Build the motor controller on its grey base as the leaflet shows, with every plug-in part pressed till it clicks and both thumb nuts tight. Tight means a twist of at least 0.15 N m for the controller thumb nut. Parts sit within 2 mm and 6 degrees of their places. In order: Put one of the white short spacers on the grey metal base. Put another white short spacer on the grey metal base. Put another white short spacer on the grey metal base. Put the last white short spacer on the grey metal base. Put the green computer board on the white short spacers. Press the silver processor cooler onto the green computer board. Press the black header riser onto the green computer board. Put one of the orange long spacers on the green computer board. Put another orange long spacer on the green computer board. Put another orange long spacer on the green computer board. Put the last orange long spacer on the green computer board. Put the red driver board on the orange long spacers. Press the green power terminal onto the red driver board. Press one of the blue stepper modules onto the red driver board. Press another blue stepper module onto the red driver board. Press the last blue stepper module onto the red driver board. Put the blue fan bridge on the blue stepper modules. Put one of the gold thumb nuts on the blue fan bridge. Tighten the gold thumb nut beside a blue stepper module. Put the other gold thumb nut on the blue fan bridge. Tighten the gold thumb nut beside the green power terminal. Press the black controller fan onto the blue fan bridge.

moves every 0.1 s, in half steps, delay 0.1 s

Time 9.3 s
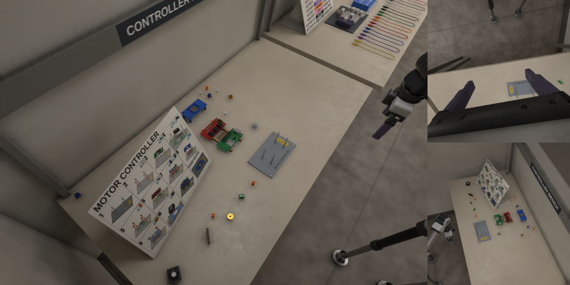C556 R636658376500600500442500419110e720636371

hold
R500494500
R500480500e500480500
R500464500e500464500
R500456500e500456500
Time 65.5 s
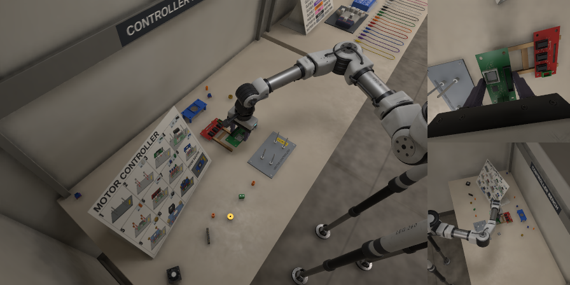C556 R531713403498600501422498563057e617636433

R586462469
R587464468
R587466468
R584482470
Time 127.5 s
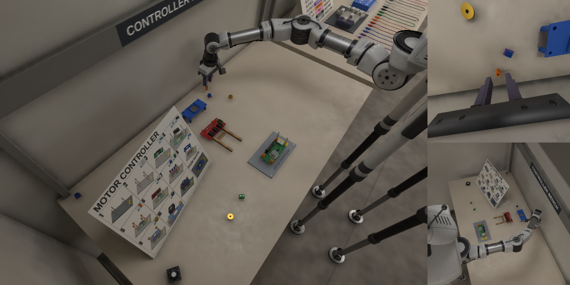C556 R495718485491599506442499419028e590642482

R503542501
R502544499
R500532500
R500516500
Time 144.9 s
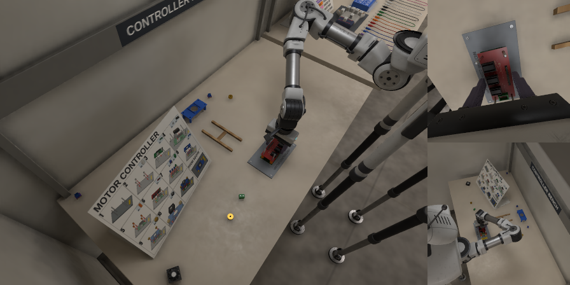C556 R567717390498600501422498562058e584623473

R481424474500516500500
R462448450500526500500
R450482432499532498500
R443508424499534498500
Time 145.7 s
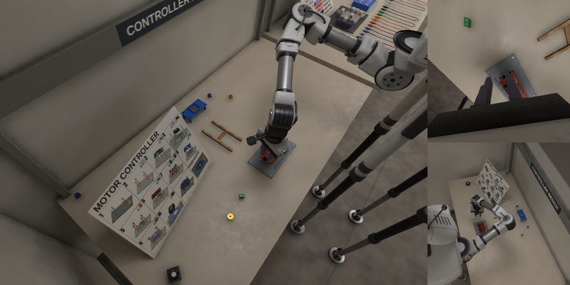C556 R552702370499600501447499585029e573619453

R439522422499534503500
R442526423498532501500
R444538426498532501500
R451548434499532503500
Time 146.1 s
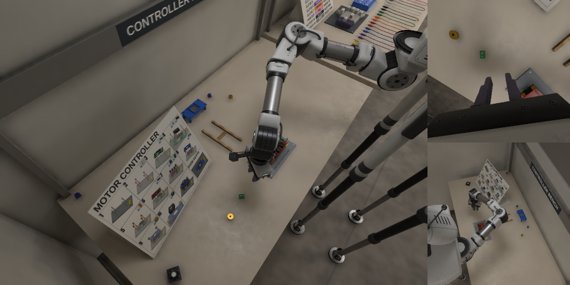C556 R538707350500600501473499596029e566625434

R466550457499528503500
R482542480498522501500
R493526495500512500500
hold
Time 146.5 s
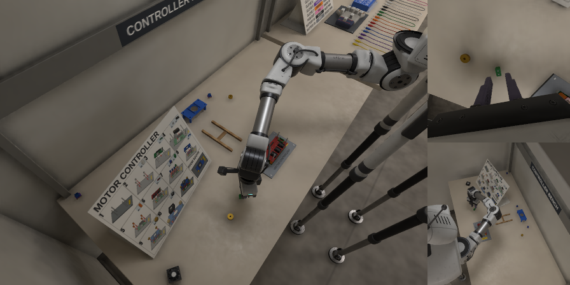C556 R531717340500600500493500600029e564633421

hold
hold
hold
hold
R503522501498500501500
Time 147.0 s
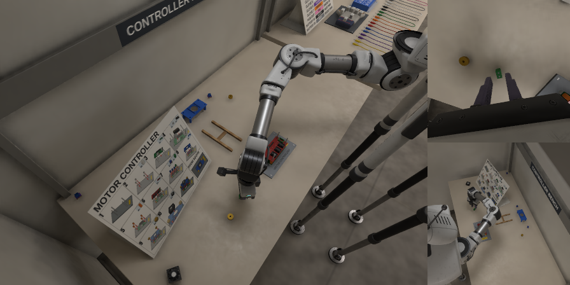C556 R531718340500600501495499600029e564634421

R503542501
R503544501
R500532500
R500518500
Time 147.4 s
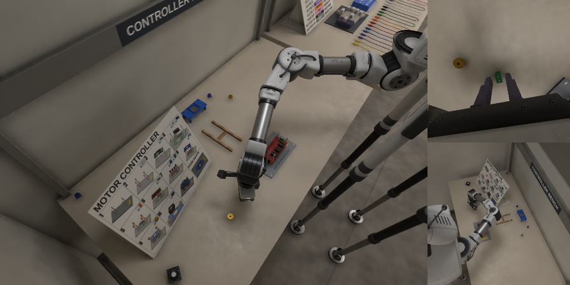C556 R531725340499600500495500600029e564637420

hold
hold
R500500500500500500471
hold
hold
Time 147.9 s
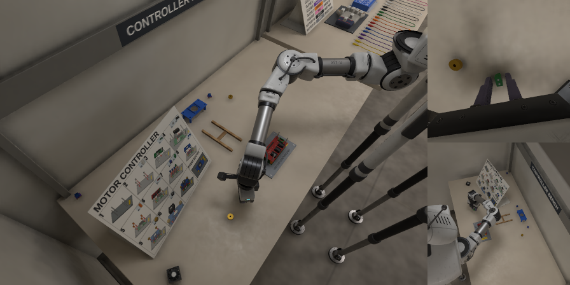C556 R531727340499600500495500600029e564639420

hold
hold
hold
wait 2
R501474502500502500500
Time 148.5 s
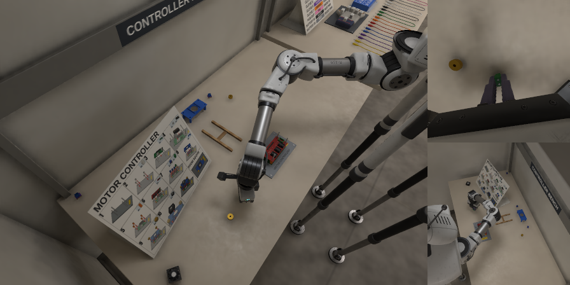C556 R531727340499600500495500600012e564639420

R503446505500504500500
R512422516500512500500
R524416530500520500500
R538426550500524500500
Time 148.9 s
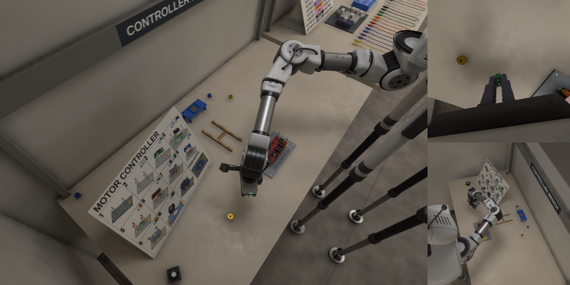C556 R532717342499600500499500600012e564632424

R549444566500526500500
R558464577501526497500
R563476582501524497500
R565482582501524497500
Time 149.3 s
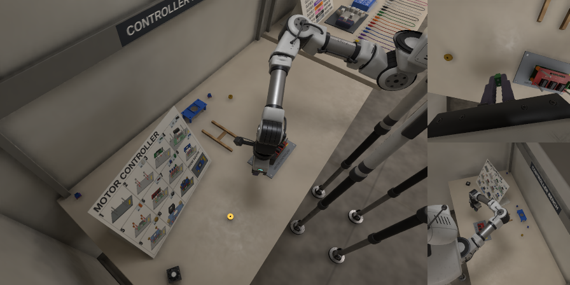C556 R543704358499600500520501598012e568620440

R565484582501526497500
R564484583501526497500
R564482583500524500500e553472580
R564482583500524500500e556500590
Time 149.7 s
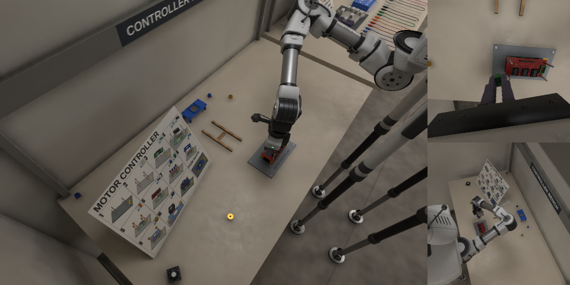C556 R557700376499600500538501592012e577612458

R564484583501526497500e560506590
R564490583501526497500
R561502578502524499500e567510577
R543536556500520500500e542550561
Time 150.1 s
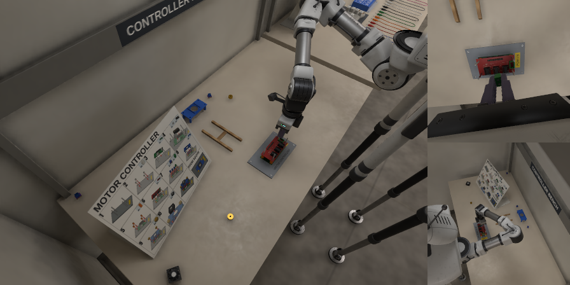C556 R570697394499600500555500583012e591611477

R524570530499516498500
R510572510
R504554502
R500528500
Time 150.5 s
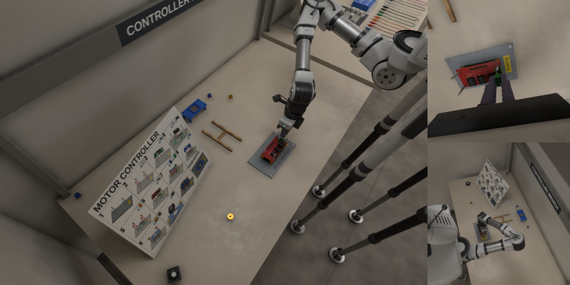C556 R575708400500600500563500578012e595621485

hold
R500500500
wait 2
R501508502500502500500
R499516503
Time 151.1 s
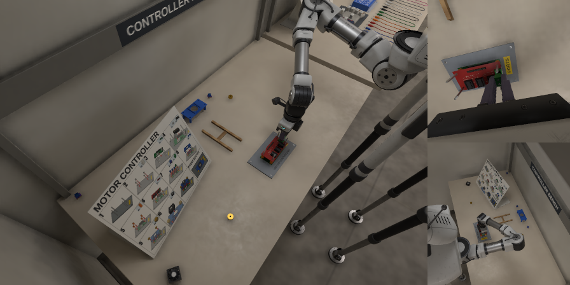C556 R575712400500600500562500578012e594623484

R498516501
R500512500
R500510500
R500510500
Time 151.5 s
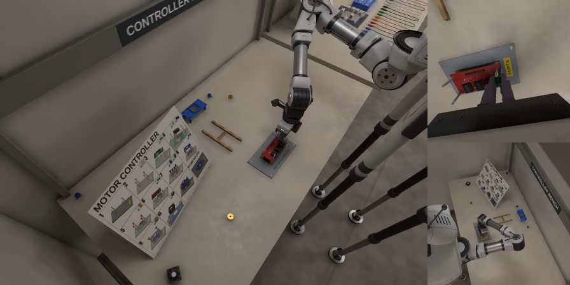C556 R575715401500600500563500578012e594624484

R500510500
R499512498
R499516498
R500520500
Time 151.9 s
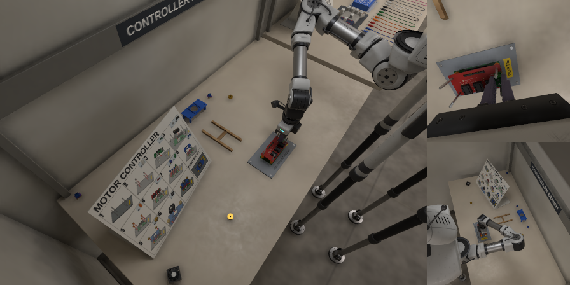C556 R575716401499600500563500578012e593625484

hold
hold
R500506500
R500496500
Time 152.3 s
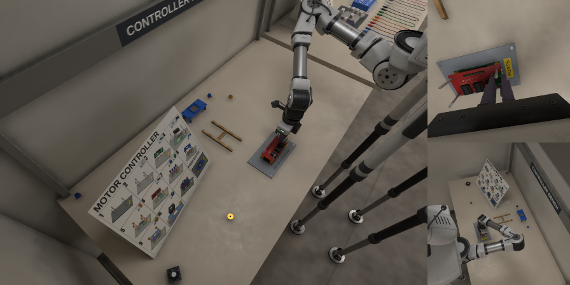C556 R575717401499600500563501578012e593626484

R500494500
hold
hold
hold
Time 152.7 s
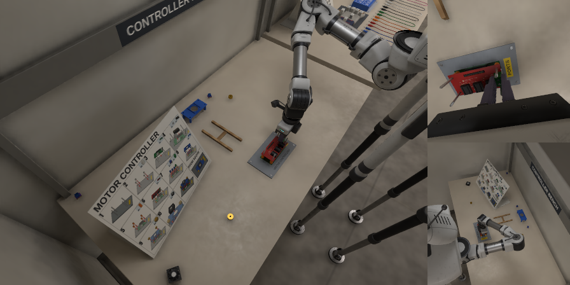C556 R575716401500600500563500578012e593625484

hold
R500504500
R500506500500500500510
R500504500500500500508
hold
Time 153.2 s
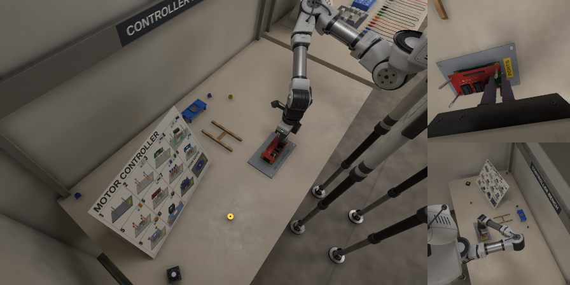C556 R575717401500600500563500578012e593625484

hold
hold
hold
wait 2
R500474500
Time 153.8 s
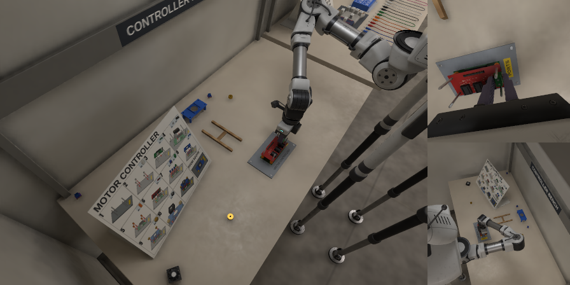C556 R575717401500600500563500578020e593625484

R498446501500500500510
R492424507500504500500
R482418517500508500500
R459444542500510500500
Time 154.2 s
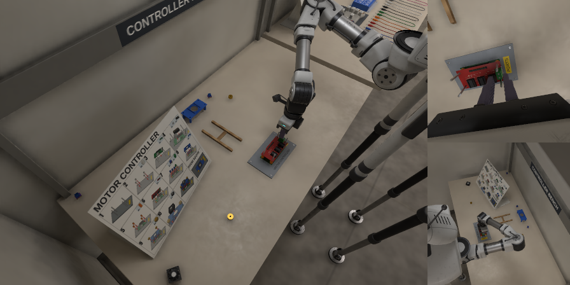C556 R575709401499600500563500577020e596619485

R436478562500512500500
R425500570500514500500
R424510573500514500500
R425514575500514500500
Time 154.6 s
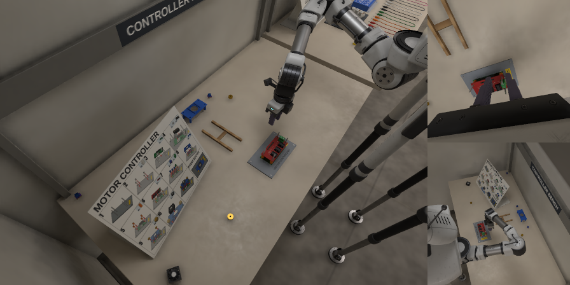C556 R562699413499600500570501571030e604616490

R427514574502514499500
R426512572503514501500
R426512572501514502500
R424512573501514502500
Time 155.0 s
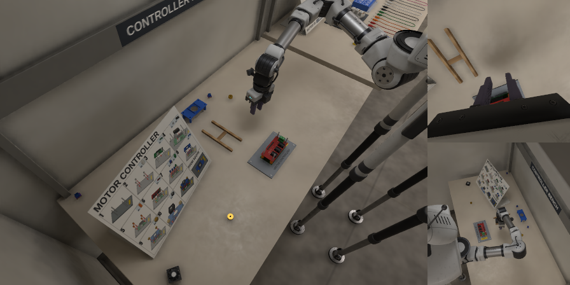C556 R545702428500600500578500563030e606619493

R424512573501514502500
R426512572501514502500
R426512572500514500500
R423512571500514500500
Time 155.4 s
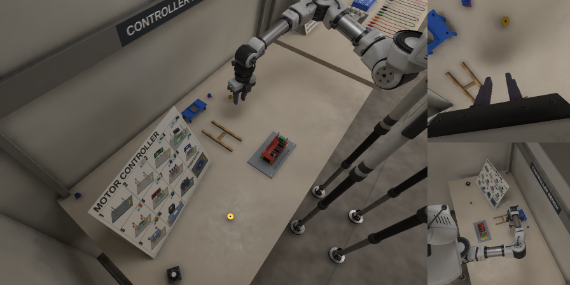C556 R529704444500600500584500554030e604623492

R423514571501514502500
R423514571501512502500
R425516570501512502500
R429528568501514502500
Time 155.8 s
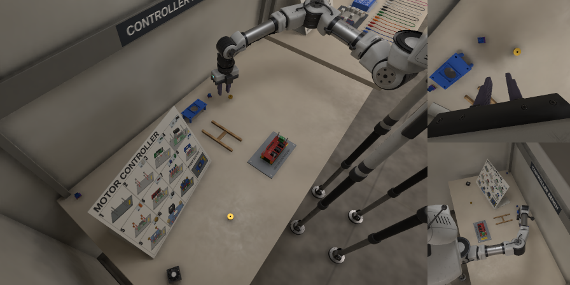C556 R514707458500600500589500546030e597629488

R436540562503514501500
R457546541503512501500
R476544518501510502500
R490526506
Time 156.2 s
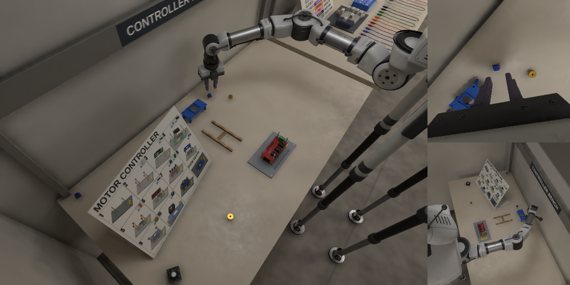C556 R499715472500600500593499537030e588638480

hold
R499500498
hold
hold
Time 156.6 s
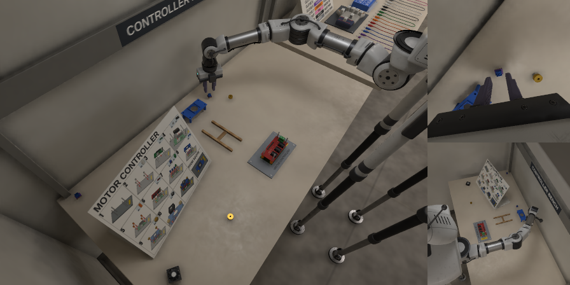C556 R498718473500600500594500534030e587640479

hold
R500520500
R500538500
R500542500
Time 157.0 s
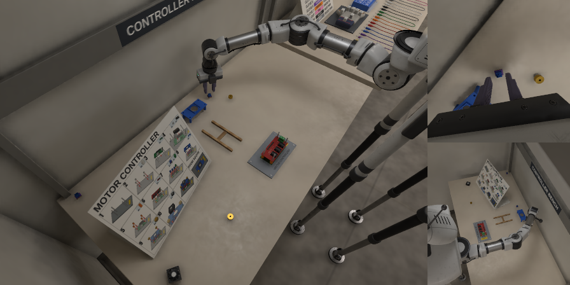C556 R498721473500600501594500534030e587641479

R500532500501500502500
R500516500
hold
hold
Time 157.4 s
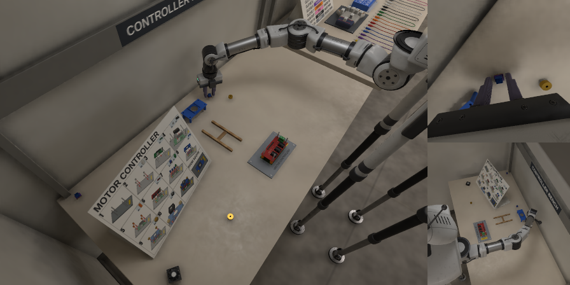C556 R498726473499600501594501534030e586645478

R500502500500500500470
hold
hold
hold
hold
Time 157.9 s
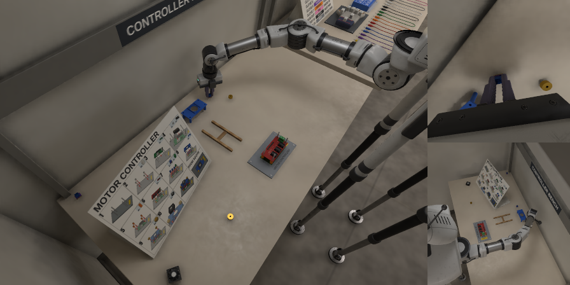C556 R498727473499600501594501534013e586645478

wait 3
R502476499500496500500
R505452493500492500500
R516444479500480500500
R526448465499468498500
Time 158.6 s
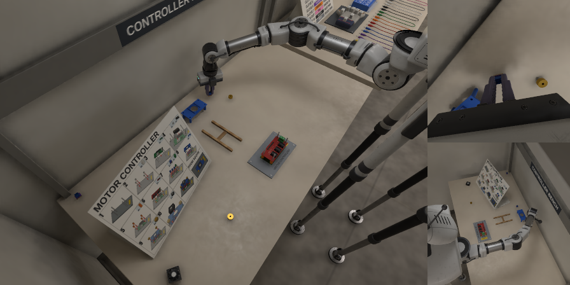C556 R498722472499600501593501537013e587641479

R535458452499462498500
R539470443499462498500
R541480439499464498500
R541484439500464500500
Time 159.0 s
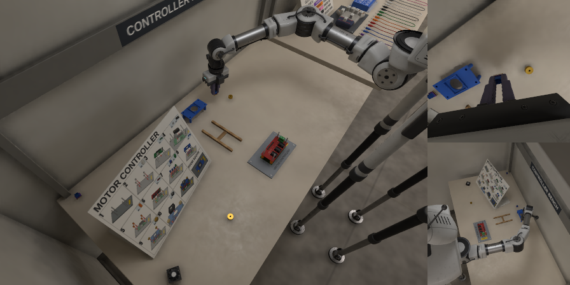C556 R505712463499600501580500560013e592634485

R544486440500462500500
R544486440499462498500
R541486439499464498500
R541488439499464498500
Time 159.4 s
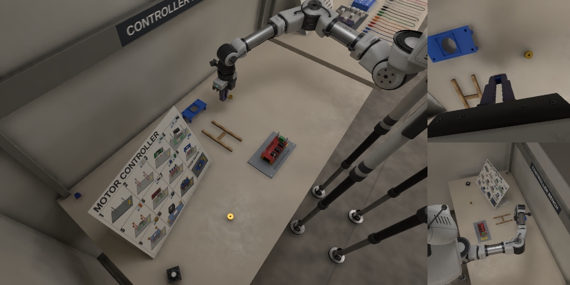C556 R514710451498600501563500578013e596629488

R544488440499462498500
R544486440500462500500e507494505
R543486438500462500500
R541488439499464498500
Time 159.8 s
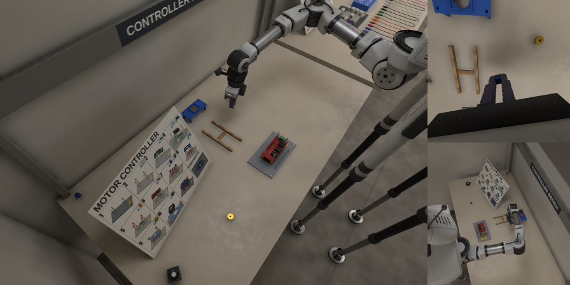C556 R523707438499600501538500592013e598627488

R541488439499464498500
R543486438500464500500
R543486438500462500500
R542486441500462500500
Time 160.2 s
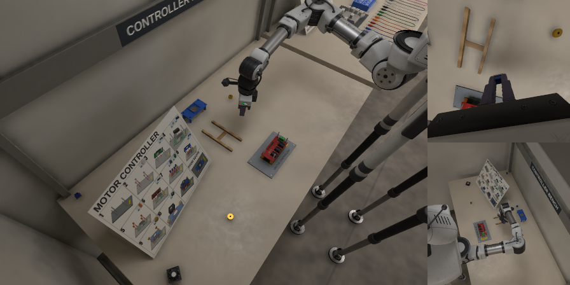C556 R534703424499600501508499600013e597625487

R542486441499464498500
R541486439499464498500
R543488438500462500500
R544488440500462500500
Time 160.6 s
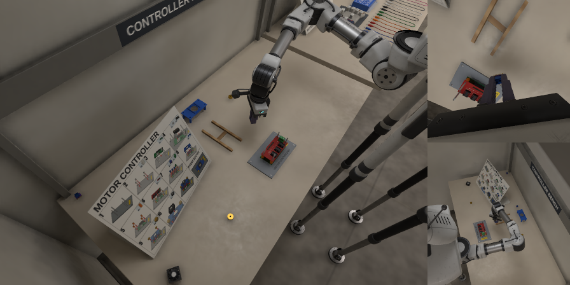C556 R544700411499600500480500598013e595623485

R542486441500464500500
R541486439500464500500
R543488438499462498500
R544490440499462498500
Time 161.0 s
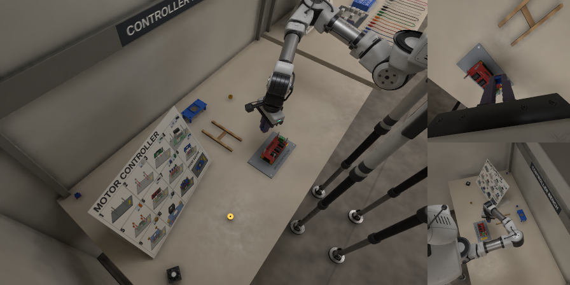C556 R554698397498600500453499588013e590621480

R541498442500464500500
R538514446500464500500
R527542462500468500500
R514562480500476500500
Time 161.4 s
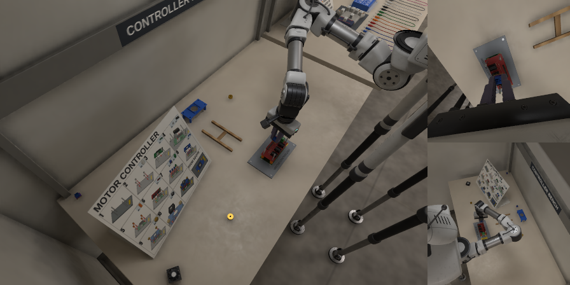C556 R563698385499600500430499571013e584621472

R505564493498486501500
R501554497
R500530500500500500500
hold
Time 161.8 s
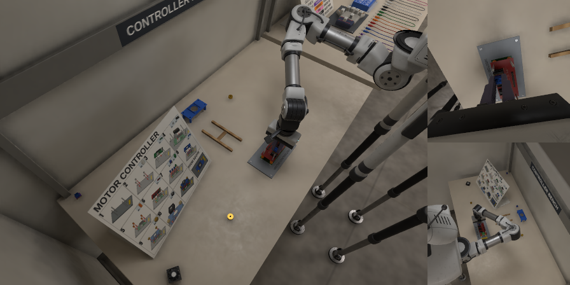C556 R565711382498600499422499562013e580628470

R500500500
hold
hold
R501506502
R501514502
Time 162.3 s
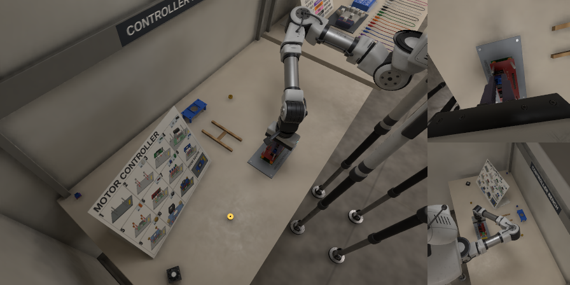C556 R565712382498600500422499563013e580628469

R501516502
R501514502
R500514500
R500518500
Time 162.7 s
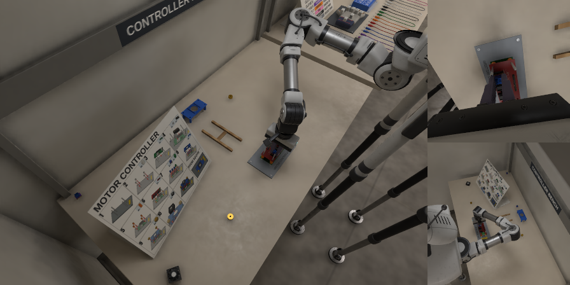C556 R565714383498600500422499563013e580630469

R500522500
R500524500499500498500
R501518502
hold
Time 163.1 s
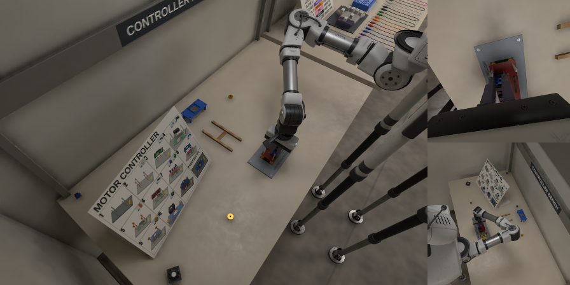C556 R565716383498600499422499563013e580631469

hold
R500506500
R500494500
R500492500
hold
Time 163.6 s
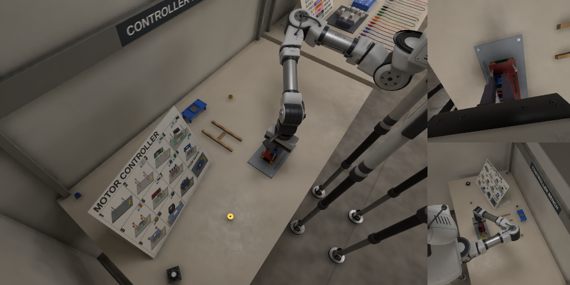C556 R565715383499600499422500563013e580631469

hold
hold
hold
R500504500
R500506500500500500510
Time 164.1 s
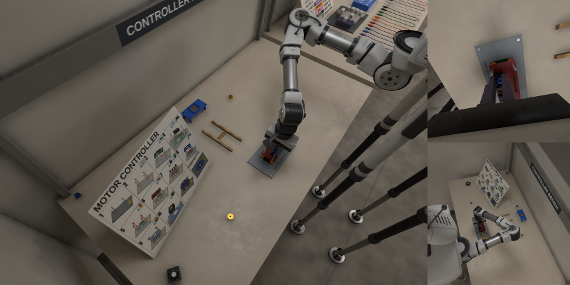C556 R565715383499600499422500563013e580630469

R500506500500500500508
R500502500
hold
hold
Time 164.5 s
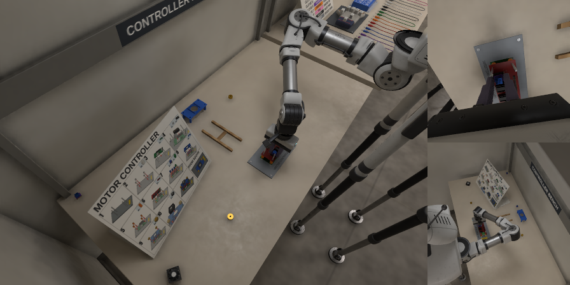C556 R565716383499600499422500563021e580631469

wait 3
R500472500
R498442501500500500509
R495422507502490499500
R484414516505480497500
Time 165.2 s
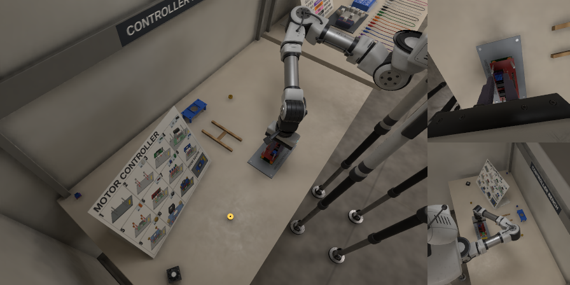C556 R565711383499600499422500563021e581627470

R463426532507472496500e517470513
R444446548506466494500
R432464558506462494500
R426474561507462496500
